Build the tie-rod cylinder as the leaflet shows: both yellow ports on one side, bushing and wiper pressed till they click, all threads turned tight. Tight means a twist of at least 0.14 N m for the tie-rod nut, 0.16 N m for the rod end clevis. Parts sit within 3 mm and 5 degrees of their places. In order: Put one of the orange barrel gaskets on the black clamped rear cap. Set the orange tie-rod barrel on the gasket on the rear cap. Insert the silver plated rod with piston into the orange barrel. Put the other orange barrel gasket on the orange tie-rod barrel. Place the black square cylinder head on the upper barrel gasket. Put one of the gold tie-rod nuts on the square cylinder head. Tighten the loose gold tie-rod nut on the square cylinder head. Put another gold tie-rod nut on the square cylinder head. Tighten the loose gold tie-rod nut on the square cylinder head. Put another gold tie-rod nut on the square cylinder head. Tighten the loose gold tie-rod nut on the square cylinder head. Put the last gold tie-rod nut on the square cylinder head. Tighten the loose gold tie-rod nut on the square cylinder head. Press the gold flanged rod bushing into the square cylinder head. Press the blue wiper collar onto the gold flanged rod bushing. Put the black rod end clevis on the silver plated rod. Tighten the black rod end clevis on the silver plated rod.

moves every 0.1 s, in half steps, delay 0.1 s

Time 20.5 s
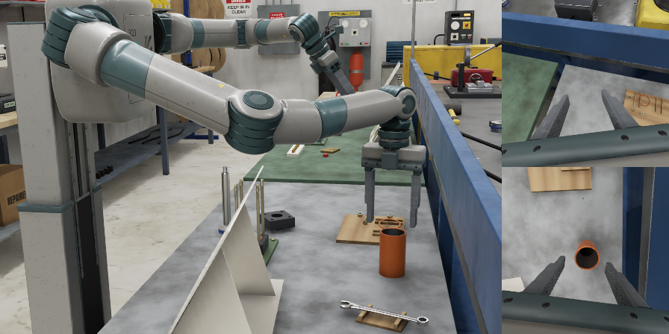C513 R579613573500600500590500456084e502547534 L580562713556582509516500401068e494509777

L497496495
hold
hold
R498500499
R502518501
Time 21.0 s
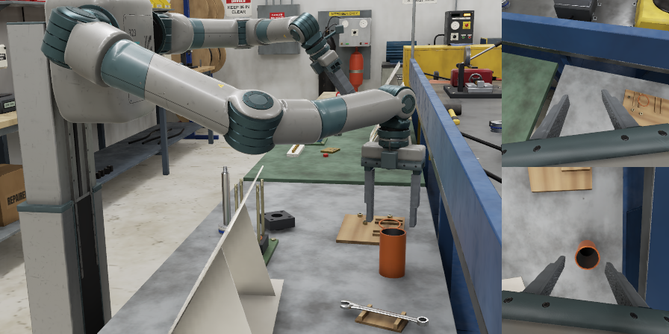C513 R578612573500600500590500456084e502547534 L580562713556582509516500401068e494509777

R506538505
R505548507497500500500
R503546505
R500536500
R498526499
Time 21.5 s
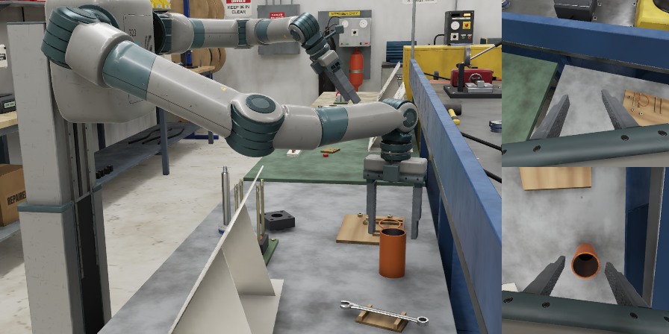C513 R580621574499600499590500456084e502549538 L580562713556582509516500401068e494509777

R497514497501500498500
hold
hold
R497496500500500500493
hold
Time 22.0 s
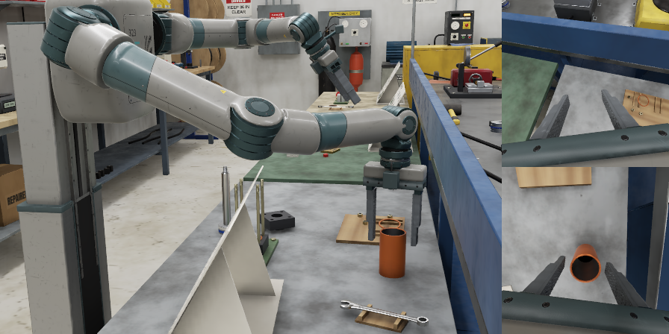C513 R580624574500600500590500456084e502550538 L580562713556582509516500401068e494509777

R497498500500500500493
hold
R497498497500500500493
hold
R498496499500500500493
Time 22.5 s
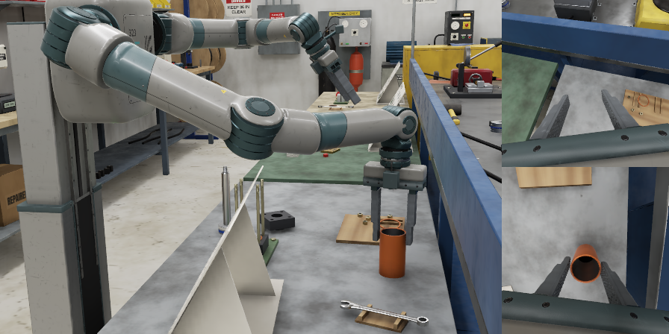C513 R580624574500600499590500456062e502550539 L580562713556582509516500401068e494509777

hold
R497498500501500498493
hold
hold
R497498500500500500504
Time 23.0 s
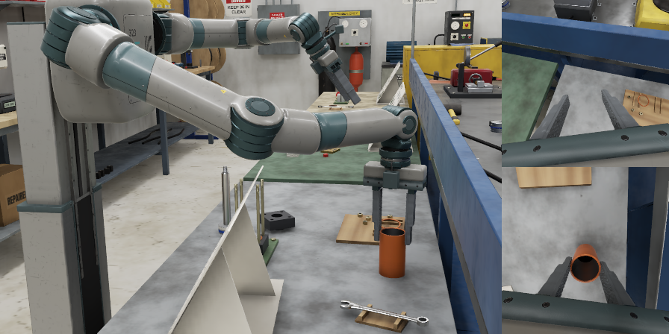C513 R580624574500600499590500456057e502550538 L580562713556582509516500401068e494509777

hold
hold
R497498497
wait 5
R495498496
hold
hold
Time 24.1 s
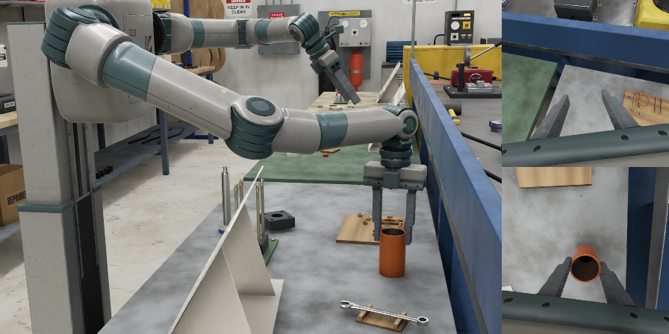C513 R580624574500600499590500457057e502550539 L580562713556582509516500401068e494509777

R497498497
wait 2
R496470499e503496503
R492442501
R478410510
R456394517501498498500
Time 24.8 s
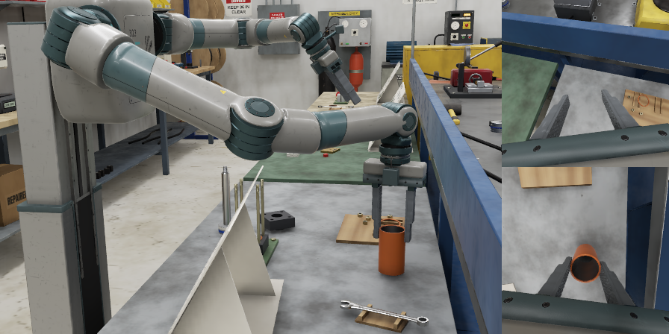C513 R579620573500600499590500456057e502550537 L580562713556582509516500401068e494510777

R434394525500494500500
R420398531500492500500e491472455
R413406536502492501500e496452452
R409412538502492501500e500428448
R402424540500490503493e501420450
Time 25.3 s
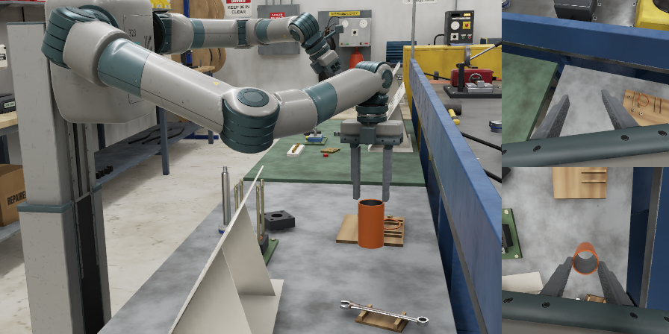C513 R566598579501600499592498460051e500544526 L580562713556582509516500401068e494510777

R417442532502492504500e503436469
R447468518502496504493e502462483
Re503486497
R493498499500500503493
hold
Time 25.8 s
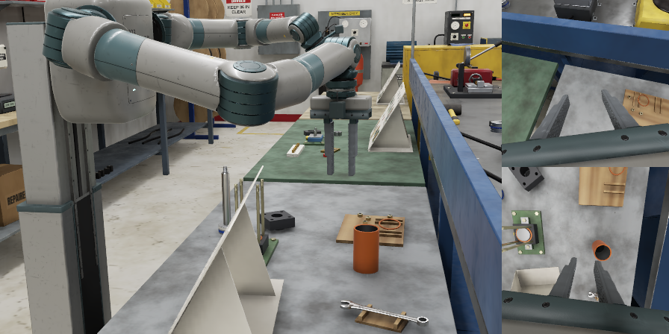C513 R552587585501600499593499464037e500532519 L580562713556582509516500401068e494510777

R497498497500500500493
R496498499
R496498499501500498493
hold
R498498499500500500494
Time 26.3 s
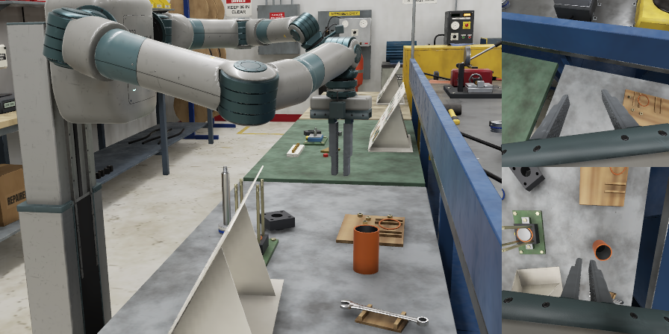C513 R552587585501600499593499464016e500532519 L580562713556582509516500401068e494510777

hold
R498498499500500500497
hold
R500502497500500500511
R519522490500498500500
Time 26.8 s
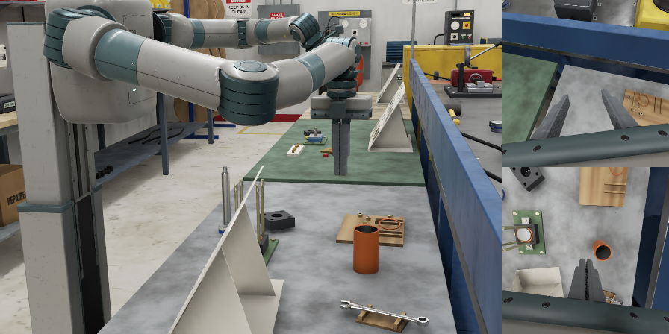C513 R552587585500600499593499464002e500532519 L580562713556582509516500401068e494510777

R541546483500494500540
R558570476500490500540
R559582474501488498540
R548586478501490498500
R534580485501492498500
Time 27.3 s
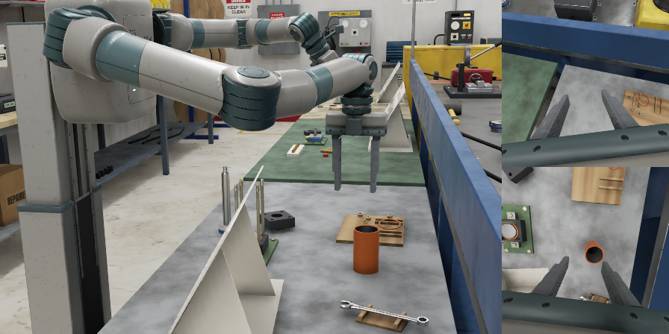C513 R561598582500600500595500469083e501535522 L580562713556582509516500401068e494510777

R519566490
R505552494
R500528497
R498512499
hold
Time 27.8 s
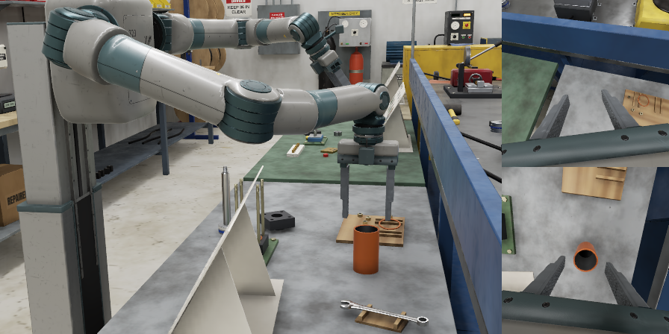C513 R566612580500600500596500472083e500541525 L580562713556582509516500401068e494510777

hold
hold
hold
R496520499
R497540497
R496550499
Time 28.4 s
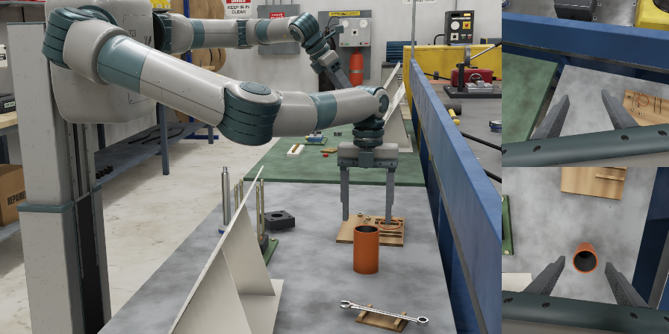C513 R566614580500600500596500472083e500542525 L580562713556582509516500401068e494510777

R498544499
R497536497
R497526497
hold
R497504497
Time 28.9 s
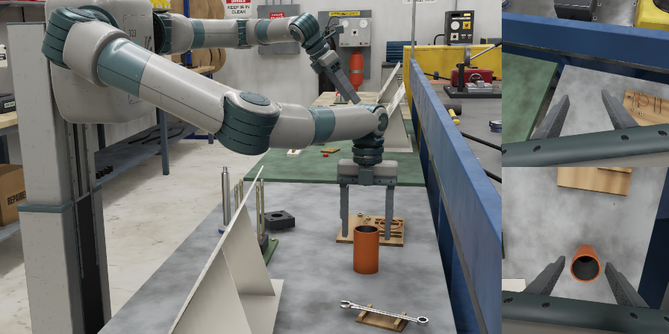C513 R566623580500600500596500472083e499546527 L580562713556582509516500401068e494510777

hold
R498500499500500500493
hold
R497498500500500500493
hold
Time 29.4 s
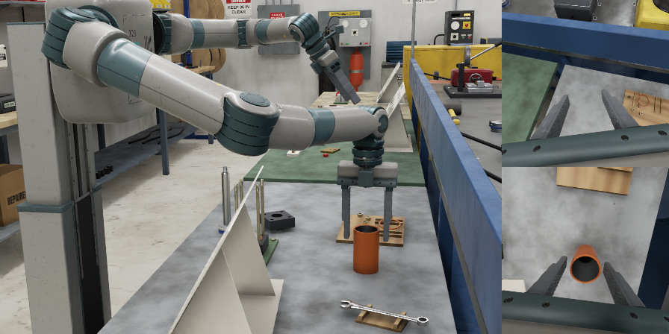C513 R566624580500600500596500472069e499547527 L580562713556582509516500401068e494510777

R497496497500500500493
R497498497
R497498497500500500493
hold
R497498500500500500493
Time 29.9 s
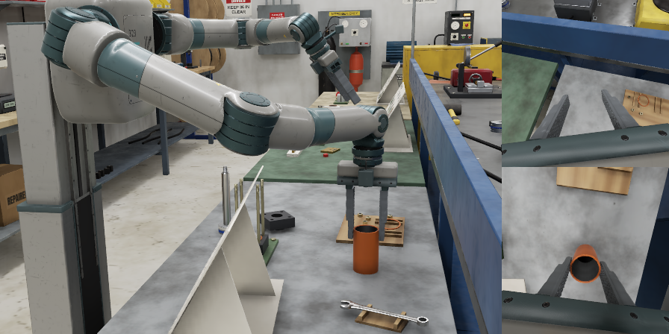C513 R566624580500600500596500472057e499546527 L580562713556582509516500401068e494510777

hold
hold
R497498500500500500504
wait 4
R496472499
R492442501
R479408506501498498500
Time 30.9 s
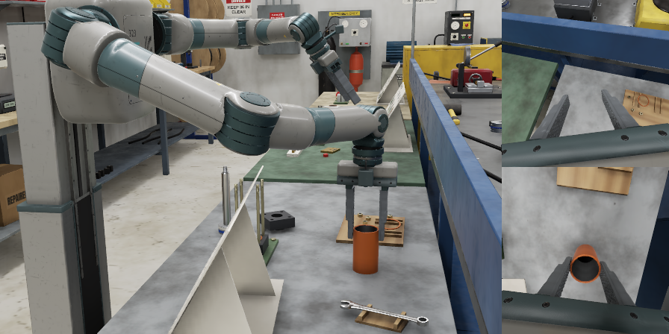C513 R566623580500600500596500472057e499546527 L580562713556582509516500401068e494510777

R461390514
R441388523
R428392528
R419400533502498501500
R415404535
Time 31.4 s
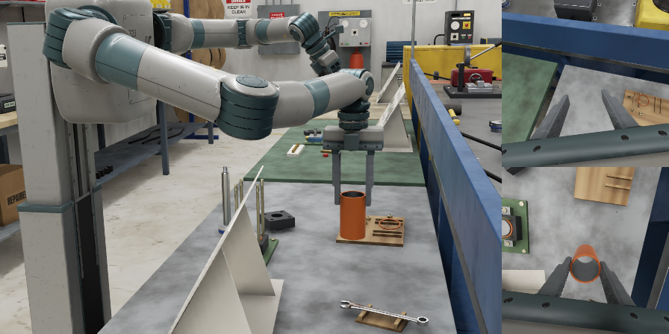C513 R557602584501600500596499473057e499537521 L580562713556582509516500401068e494510777

R409410538500496500500e503462487
R406412538e509446492
R404416538e511430491
R402420540500498503500e512424495
R398424542e515428505
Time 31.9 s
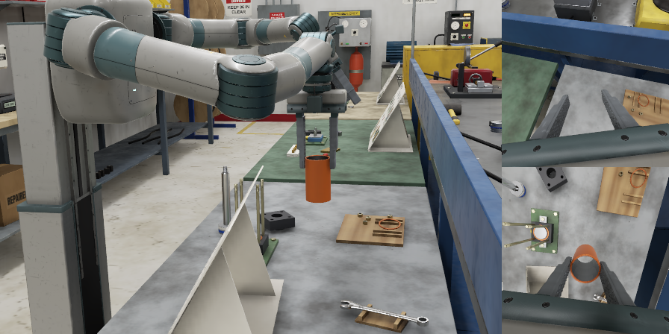C513 R538582592501600500597499475057e499527517 L580562713556582509516500401068e494510777

R397428543502498501500e515422510
R394434543e515428516
R394440543500498500500e517442520
R397456543e521460534
R405472540500498503500
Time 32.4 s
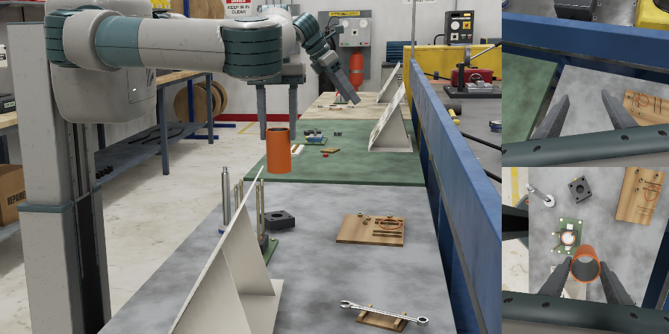C513 R515567602501600500597499476057e503511518 L580562713556582509516500401068e494510777

R426498531500498503500
R446520522
R468536512
R482538506
R492526501
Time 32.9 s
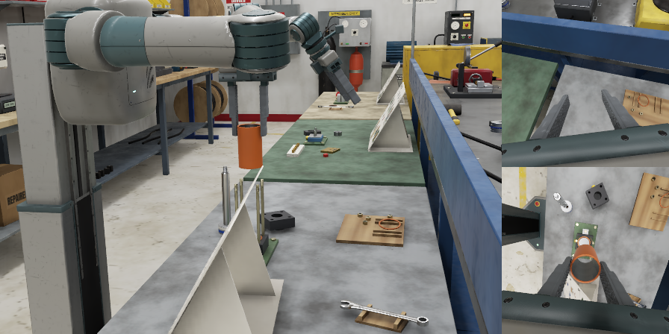C513 R500568608500600500597500478057e506511525 L580562713556582509516500401068e495510777

hold
hold
hold
R497518500
R499542502
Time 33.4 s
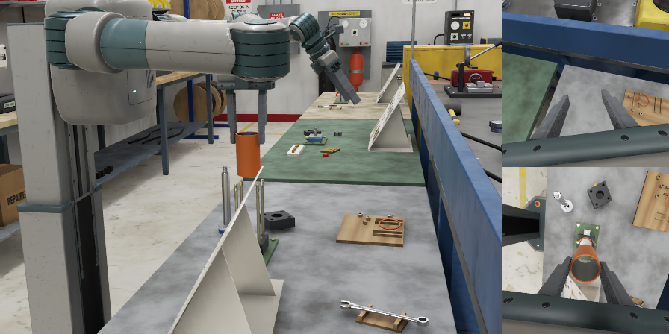C513 R499572609500600500597500478057e506514525 L580562713556582509516500401068e495510777

R497566500
R498576499
R497584497
R497584497
R496584499
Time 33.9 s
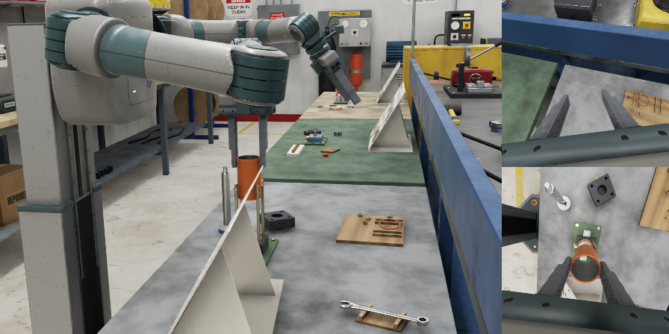C513 R500589609500600500597500478057e505525525 L580562713556582509516500401068e495510777

R497584500
R497582500e484550500
R497574497
R497556497
R497536497
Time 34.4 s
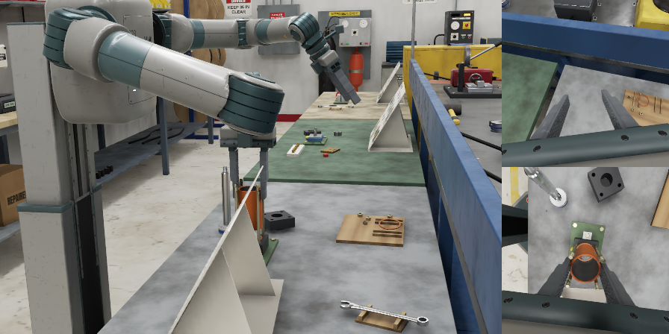C513 R500608609500600500597500478057e501537524 L580562713556582509516500401068e495510777

R498520499
R497514500
R496508499
hold
hold
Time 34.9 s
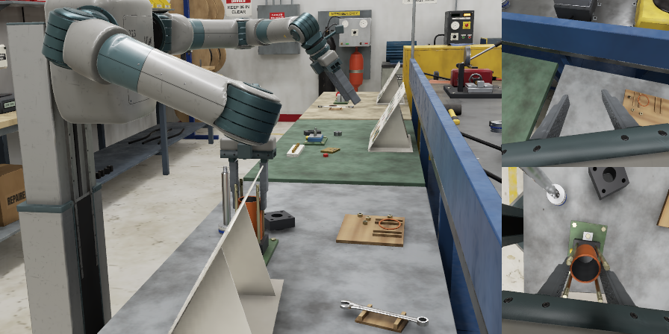C513 R500613609500600500597500478057e500542524 L580562713556582509516500401068e495510777

R498500499500498500513
hold
hold
hold
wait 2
R497474497
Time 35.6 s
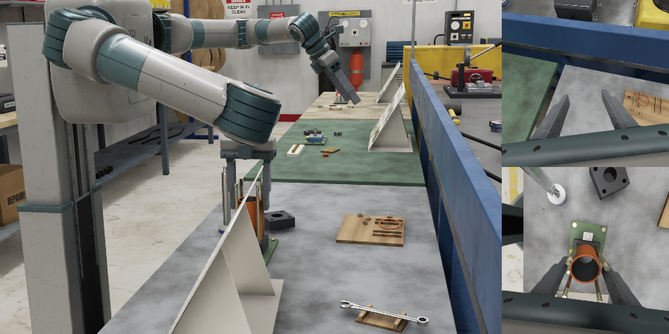C513 R500613609500600500598500478070e500542524 L580562713556582509516500401068e495510777

R497448497
R498420499
R497410500
R496410502
R492420509
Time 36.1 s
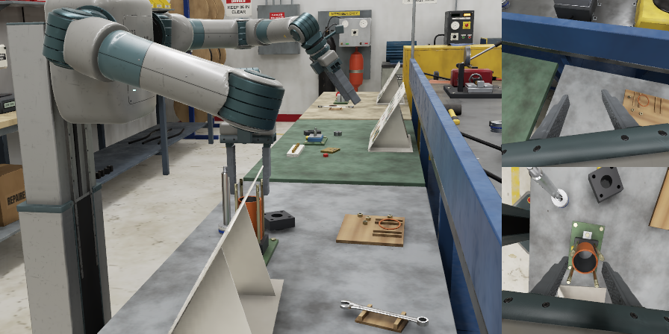C513 R500601609500600500598500478070e502535524 L580562713556582509516500401068e495510777

R485432532
R475440560500500500493
R465450586e546468597
R461460601500498500493
R458472609
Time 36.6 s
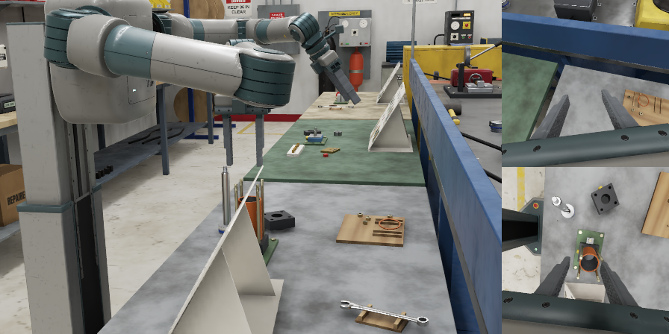C513 R496586618500600500598500478063e509526535 L580562713556582509516500401068e495510777

R456482610500498500500
R457492605501498498500
R462502596
R469518579
R476530559
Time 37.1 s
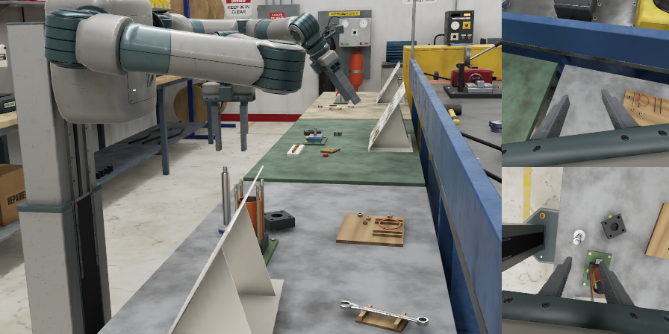C513 R487583643500600500598500480056e515524563 L580562713556582509516500401068e495510777

R484536534502498501500
R491534513
R496524502
hold
hold
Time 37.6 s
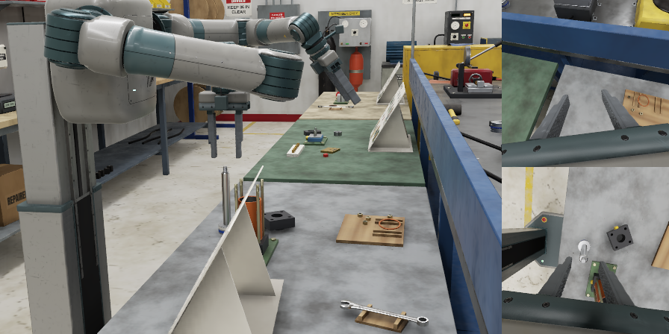C513 R484590651500600500598500481056e515529572 L580562713556582509516500401068e495510777

hold
hold
hold
R493524496
R488548495
R488564495
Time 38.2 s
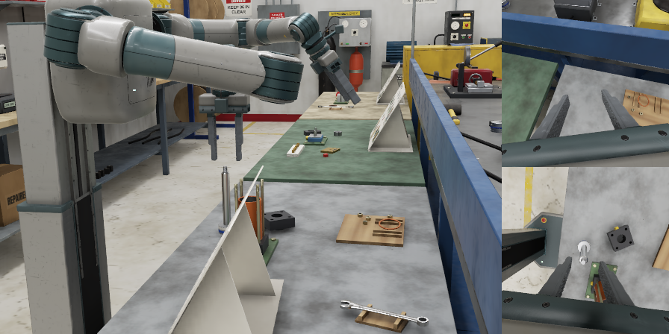C513 R484593651500600500598500481056e515530572 L580562713556582509516500401068e495510777

R493566496
R496564499
R496560499
R497548497
R497534497
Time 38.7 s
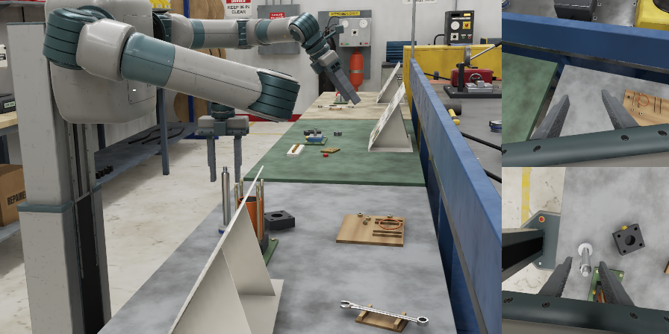C513 R483607650500600500598500481056e512539571 L580562713556582509516500401068e495510777

R498518499
hold
hold
R498498499498500499460
R497498497498500499460
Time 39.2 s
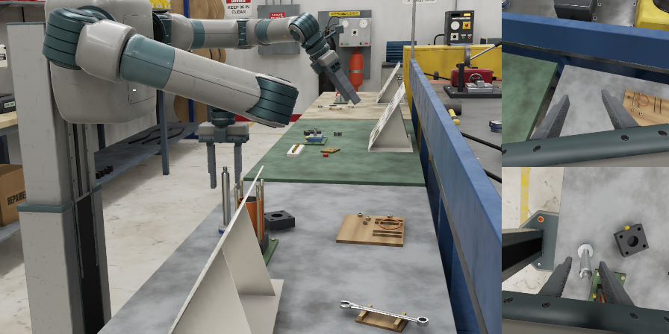C513 R483611650500600500598500481056e511542570 L580562713556582509516500401068e495510777

R497498497500500500460
R496498499501500498479
hold
hold
R498500499500500500500
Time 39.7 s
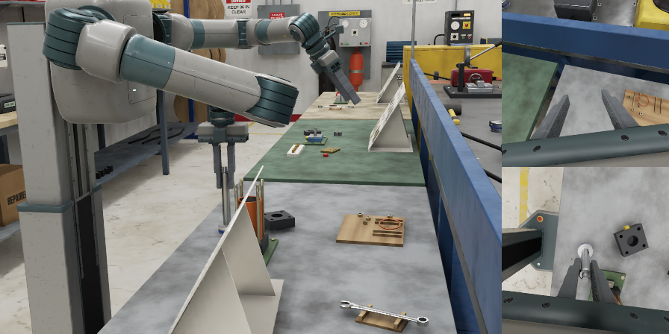C513 R483611650500600500598499481021e511542571 L580562713556582509516500401068e495510777

hold
hold
hold
R498468499
R498436499
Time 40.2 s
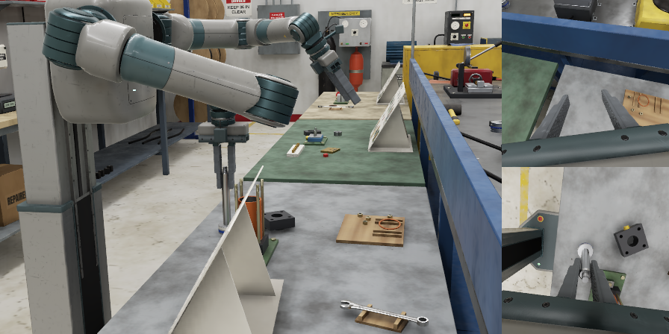C513 R483611650500600500598500481021e511542571 L580562713556582509516500401068e495510777

R503394497
R509370492
R518360482501502498500
R528362474
R537370463501502498500e514390454
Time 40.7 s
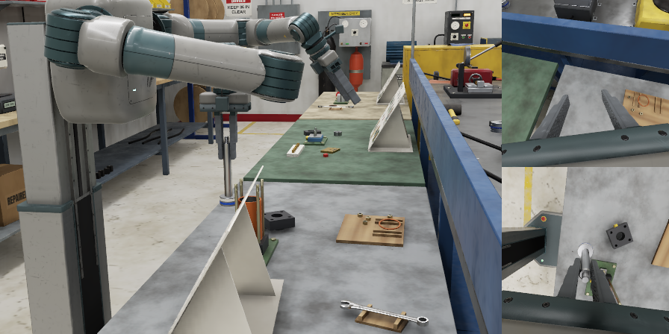C513 R486587648500600500598500480021e515529570 L580562713556582509516500401068e495510777

R545378451e507380440
R549386440501502498500
R548394426
R544408409501502498500e481438396
R536422394e473452387
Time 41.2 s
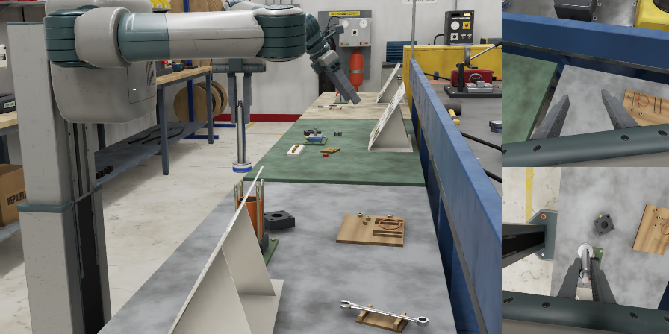C513 R496562636500600500598501479021e516507556 L580562713556582509516500401068e495510777

R521444386498502499500e467468385
R506466389498502499500e460466387
R496492404e460470399
R492512427e466482420
R491528455e479508450
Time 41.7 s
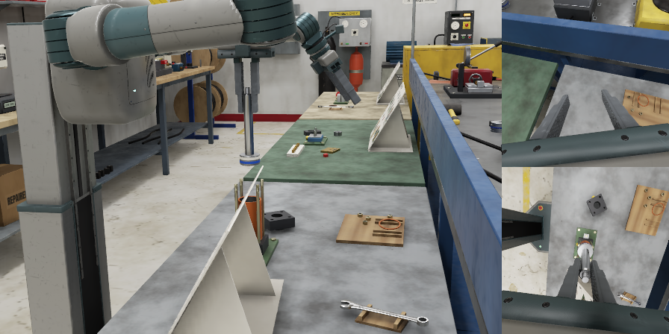C513 R500555613500600500598500478021e508498531 L580562712556582509516500401068e495510777

R494534479e493526478
R497522495e499524492
Re500508497
hold
hold
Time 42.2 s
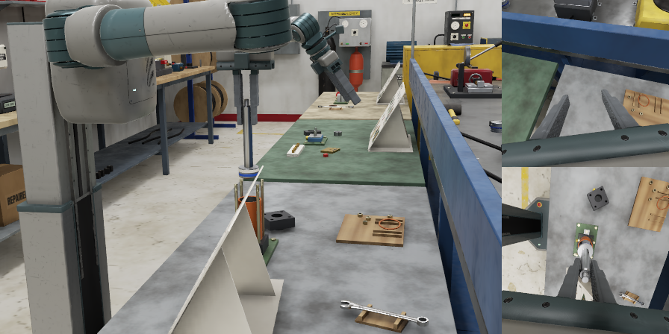C513 R499561609500600500598500478021e506501525 L580562713556582509516500401068e494510777

hold
R497516497
R498536499
R498554499
R498556499500500503500
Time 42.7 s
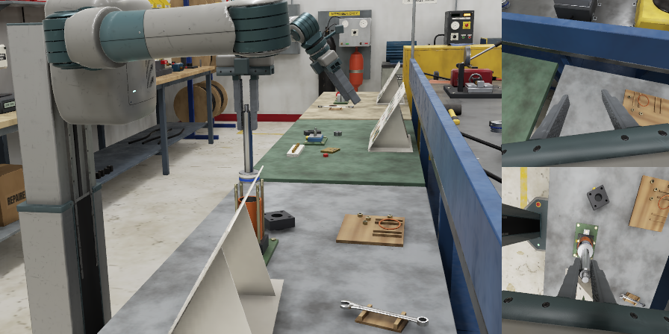C513 R500565609501600500598499478021e506503525 L580562713556582509516500401068e495510777

R496548499
R496536499
R496522499
R496516499
R496508499
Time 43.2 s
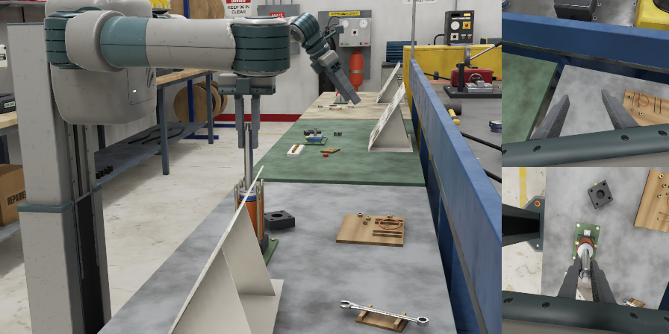C513 R500575609499600500598501478021e506512525 L580562713556582509516500401068e495510777

hold
hold
hold
R498520499
R498548499e496534499
R497570497e493552496
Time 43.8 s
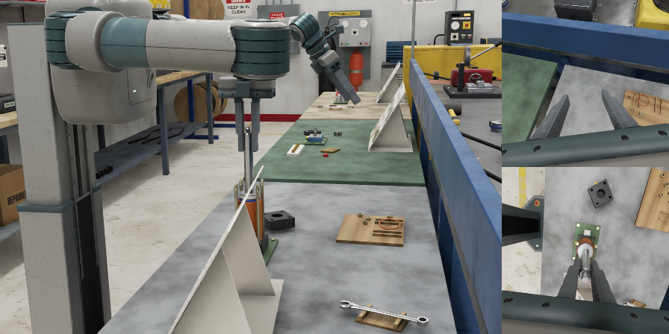C513 R500578609500600500598500478021e506514525 L580562713556582509516500401068e495510777

R497574497e491554498
R496570499e493548499
R496562499
R496544499
R496526499
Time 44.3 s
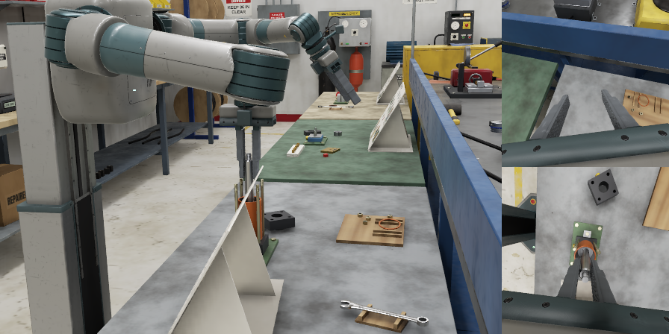C513 R500595609499600500597501478021e504525524 L580562713556582509516500401068e495510777

R497508497
hold
R498496499
hold
hold
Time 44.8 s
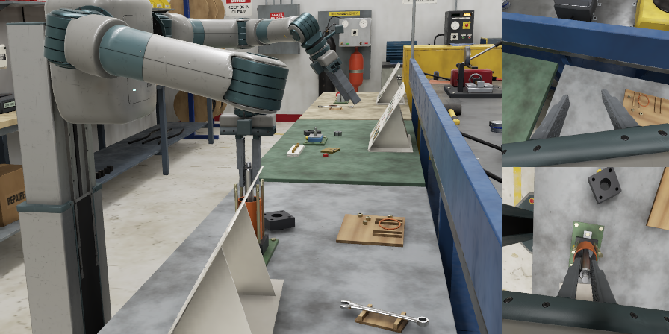C513 R500599609499600500598501478021e504528524 L580562713556582509516500401068e494510777

R497500497501500498517
hold
hold
hold
R497500500
hold
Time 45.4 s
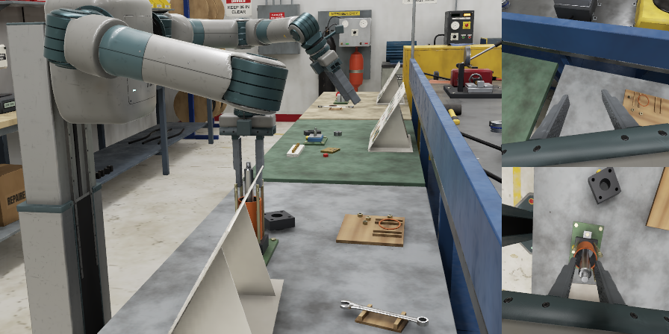C513 R500599609500600500598500478038e503528524 L580562713556582509516500401068e495510777

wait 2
R497498497
hold
R497484497 L500506484500498500500
R498458499 L507524458497494503500
R498426499 L514544425492484506500
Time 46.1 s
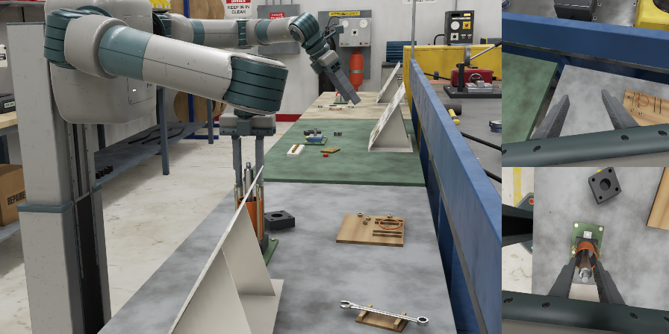C513 R499599609500600500598500478038e504528524 L580562712556582509516500401068e495510777

R498404499 L521564399485470514500
R502396489498504499500 L523576385480458517500
R512398471497510497500 L521582381479448521500e604542379
R527408444497524492500 L519582379480444520503e594542375
R542416415496542486500 L518584381482442521500e585544367
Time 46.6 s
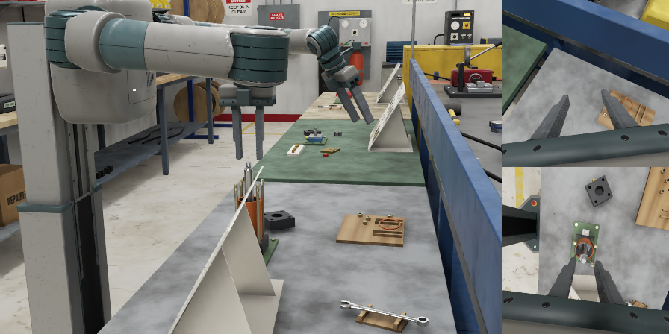C513 R501579607501600500597499475038e505515523 L585577692545589511540492409068e514517758

R554426391497560479500 L518586384483442520500
R562434376498572475500e432446404 L518588384486440519500
R567444370499576470500 L517592388490440518500
R570452370503576469500 L516596392493440518500
R571458369505576467500 L515596402494444516500
